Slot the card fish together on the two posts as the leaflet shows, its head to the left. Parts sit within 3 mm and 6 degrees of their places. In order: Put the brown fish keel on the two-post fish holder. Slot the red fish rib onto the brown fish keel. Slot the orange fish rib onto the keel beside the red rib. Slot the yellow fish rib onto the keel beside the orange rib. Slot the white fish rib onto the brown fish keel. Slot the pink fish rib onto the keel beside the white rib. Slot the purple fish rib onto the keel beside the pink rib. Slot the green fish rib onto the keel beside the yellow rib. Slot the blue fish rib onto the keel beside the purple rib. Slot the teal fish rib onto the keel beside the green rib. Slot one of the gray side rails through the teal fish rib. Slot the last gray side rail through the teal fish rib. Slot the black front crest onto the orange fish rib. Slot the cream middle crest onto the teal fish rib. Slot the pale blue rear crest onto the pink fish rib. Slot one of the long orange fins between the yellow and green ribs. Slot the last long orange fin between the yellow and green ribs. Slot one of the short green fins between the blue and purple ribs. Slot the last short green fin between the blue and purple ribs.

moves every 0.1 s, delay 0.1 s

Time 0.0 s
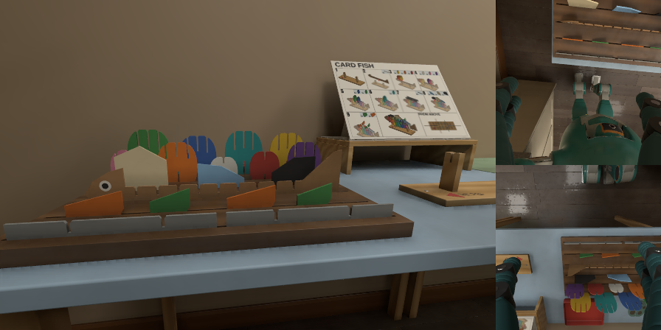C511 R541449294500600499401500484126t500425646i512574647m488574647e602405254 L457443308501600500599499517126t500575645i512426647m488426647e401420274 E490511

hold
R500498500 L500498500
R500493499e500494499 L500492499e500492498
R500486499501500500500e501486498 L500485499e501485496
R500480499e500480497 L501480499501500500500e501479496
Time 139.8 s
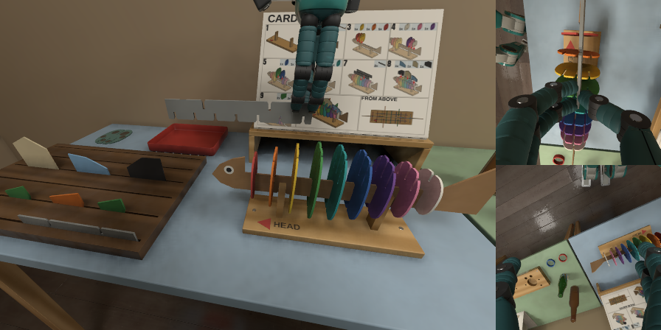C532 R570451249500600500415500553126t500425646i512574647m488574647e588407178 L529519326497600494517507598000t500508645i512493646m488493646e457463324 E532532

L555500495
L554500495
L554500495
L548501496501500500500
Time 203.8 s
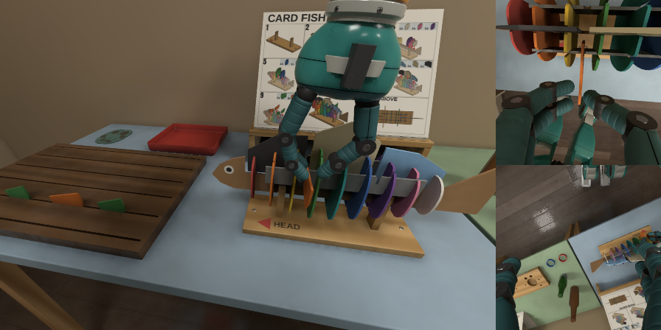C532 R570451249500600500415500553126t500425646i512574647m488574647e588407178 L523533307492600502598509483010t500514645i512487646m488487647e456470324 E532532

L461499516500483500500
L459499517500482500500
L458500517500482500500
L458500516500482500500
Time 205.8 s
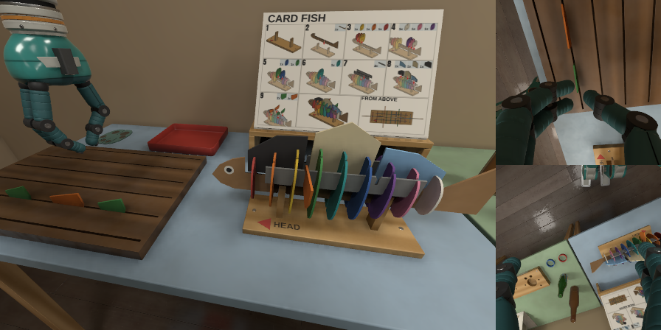C532 R570451249500600500415500553126t500425646i512574647m488574647e588407178 L431537331498600494536506593010t500514645i512487646m488487646e378448292 E532532

L470528498500488500500
L484536499500494500500
L494536500500497500500
L499529500
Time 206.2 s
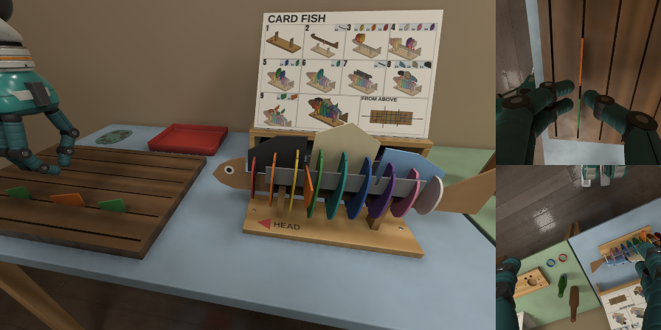C532 R570451249500600500415500553126t500425646i512574647m488574647e588407178 L417549330499600494518506598010t500514645i512487646m488487647e376447289 E532532

L500520500
L500513499
L500506499
hold
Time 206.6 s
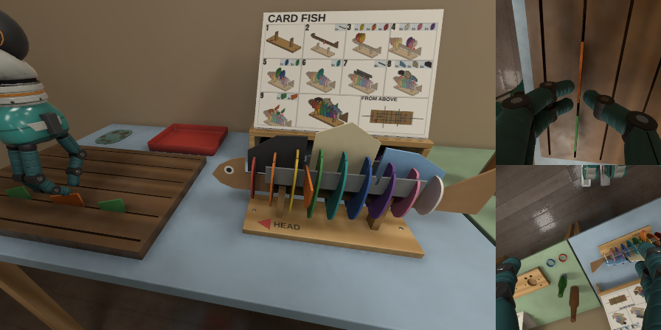C532 R570451249500600500415500553126t500425646i512574647m488574647e588407178 L417558330499600494517506598010t500514645i512487646m488487647e377452293 E532532

hold
L501507500
L502514500501501500500
L501514500
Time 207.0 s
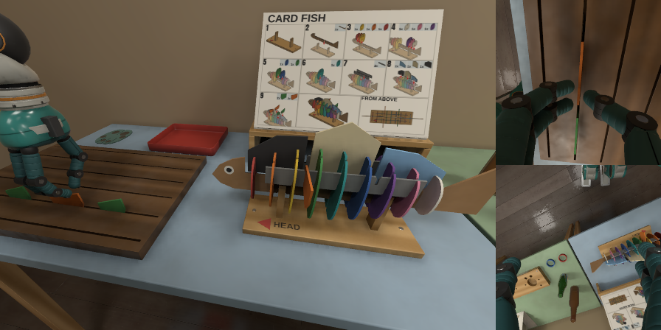C532 R570451249500600500415500553126t500425646i512574647m488574647e588407178 L417561330499600495517505598010t500514645i512487646m488487647e378454294 E532532

L500510501
L500505500
hold
hold
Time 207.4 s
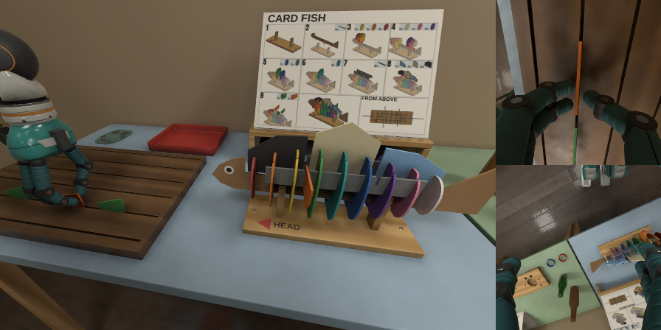C532 R570451249500600500415500553126t500425646i512574647m488574647e588407178 L417565330499600495518505598010t500514645i512487646m488487647e378455295 E532532

L500500500
Lt500496500i500504500m500504500
Lt500495500m500505500
Li500504500
Lt500495500i500505500m500505500
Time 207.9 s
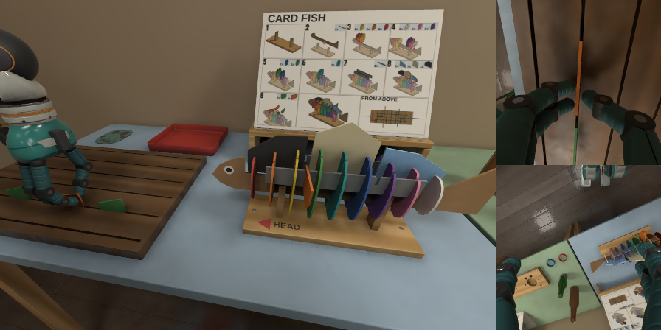C532 R570451249500600500415500553126t500425646i512574647m488574647e588407178 L417565330499600495518505598005t500512645i512490646m488489647e378455295 E532532

Lt500495500i500505500m500505500
Lt500499500i500501500m500501500
L500499500t500495497i500504498m500504498
L500490500t500489494i500508496m500509496
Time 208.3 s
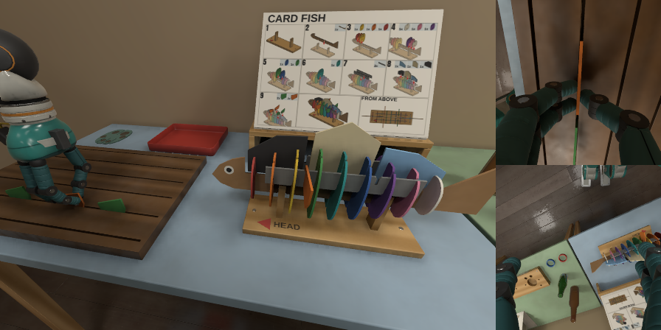C532 R570451249500600500415500553126t500425646i512574647m488574647e588407178 L417564330499600495518505598000t500509646i512492647m488492647e378455295 E532532

L500477500t500485492i500511494m500512494
L500465500
L500456500t500486493i500511495
L501451501
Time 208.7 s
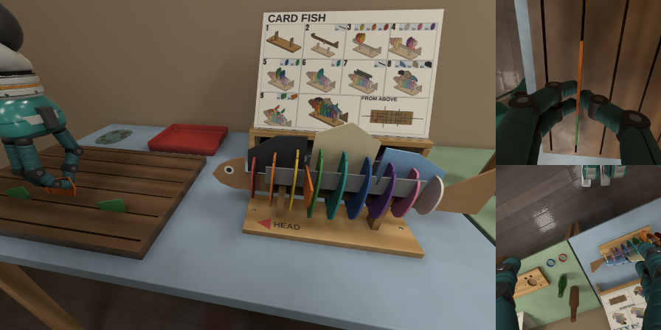C532 R570451249500600500415500553126t500425646i512574647m488574647e588407178 L417553330499600496518504598000t500508645i512493646m488493646e377450291 E532532

L502449501499499500500
L510450501499496500500
L520454502499492500500e498498495
L531463504499488500500
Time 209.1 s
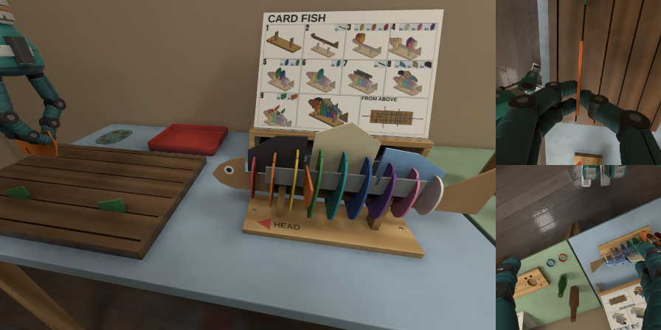C532 R570451249500600500415500553126t500425646i512574647m488574647e588407178 L420530330499600495513505599000t500508645i512493646m488493646e375441283 E532532

L540472505500484500500
L543481505499482500500
L544486505499482500500
L545490505500482500500
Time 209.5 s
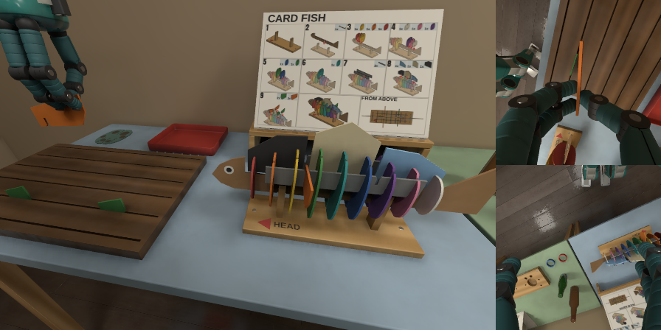C532 R570451249500600500415500553126t500425646i512574647m488574647e588407178 L438519332501600495489506599000t500508645i512493646m488493646e378444290 E532532

L545492505500482499500
L545494504500482499500
L545496505500482500500
L545497505500482500500
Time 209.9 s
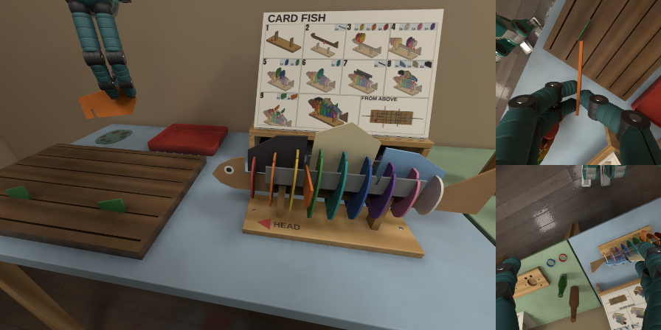C532 R570451249500600500415500553126t500425646i512574647m488574647e588407178 L460515334503600495459506591000t500508645i512493646m488493646e391452306 E532532

L545498504501481499500
L545499504501481499500
L544500504500482499500
L545500505500482499500
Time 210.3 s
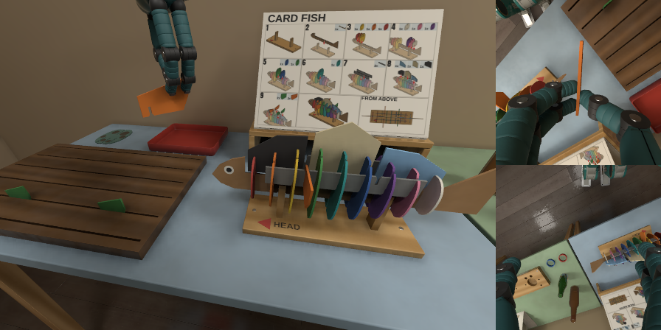C532 R570451249500600500415500553126t500425646i512574647m488574647e588407178 L480515336505600496435506576000t500508645i512493646m488493646e406458317 E532532

L545500505501482499500
L545500505501482499500
L544500504500482499500
L545500504500482500500e542500509
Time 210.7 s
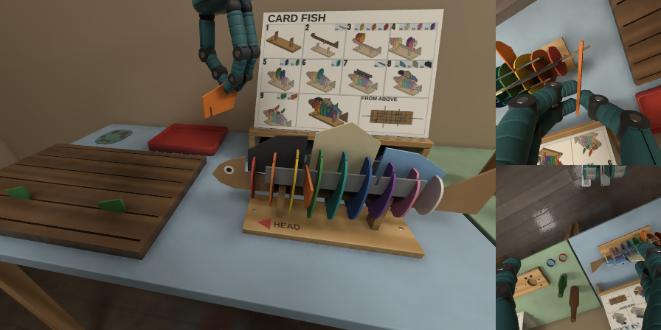C532 R570451249500600500415500553126t500425646i512574647m488574647e588407178 L500514338507600498417507555000t500508645i512493646m488493646e423461323 E532532

L545500504501482499500
L545500504501482499500
L544503505500482499500
L541512504500483499500
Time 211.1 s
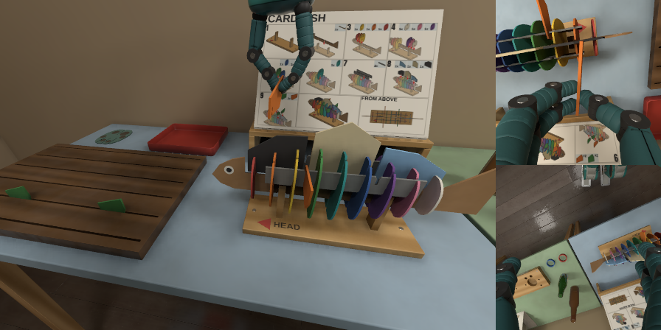C532 R570451249500600500415500553126t500425646i512574647m488574647e588407178 L520515340508600500405507530000t500508645i512493646m488493646e443461325 E532532

L535522503501486499500
L521528502501492500500
L507527501501497500500
L501520500500499499500
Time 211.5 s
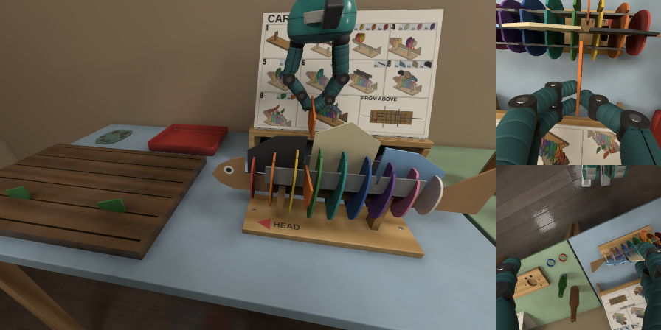C532 R570451249500600500415500553126t500425646i512574647m488574647e588407178 L530526341507600502402507517000t500508645i512493646m488493646e453467325 E532532

L499514500
L500507500
hold
hold
